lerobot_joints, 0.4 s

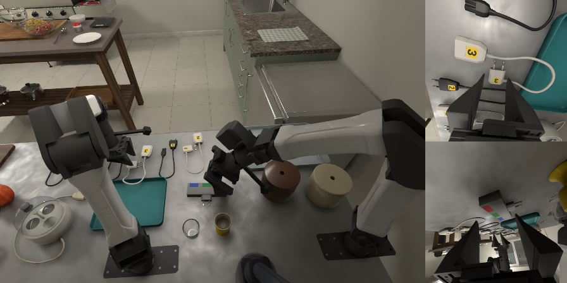R joints 58 10 115 17 78 -11, 258 66 54, 14 61 -78, -96 27 4, 75. L joints -21 23 96 64 89 70, 394 382 41, -3 -3 -100, -100 -2 3, 45. Camera -93 99 640, 67 -3 -74, -7 -100 -3
{"right_j1.pos": 57.9, "right_j2.pos": 10.3, "right_j3.pos": 114.8, "right_j4.pos": 17.4, "right_j5.pos": 78.0, "right_j6.pos": -11.5, "right_grip.pos": 100, "left_j1.pos": -21.3, "left_j2.pos": 22.8, "left_j3.pos": 95.7, "left_j4.pos": 63.7, "left_j5.pos": 88.9, "left_j6.pos": 69.8, "left_grip.pos": 61}

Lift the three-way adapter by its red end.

{"right_j1.pos": 58.6, "right_j2.pos": 11.8, "right_j3.pos": 121.3, "right_j4.pos": 6.6, "right_j5.pos": 79.0, "right_j6.pos": -11.8, "right_grip.pos": 100, "left_j1.pos": -21.3, "left_j2.pos": 22.1, "left_j3.pos": 102.2, "left_j4.pos": 57.3, "left_j5.pos": 90.7, "left_j6.pos": 72.5, "left_grip.pos": 61}
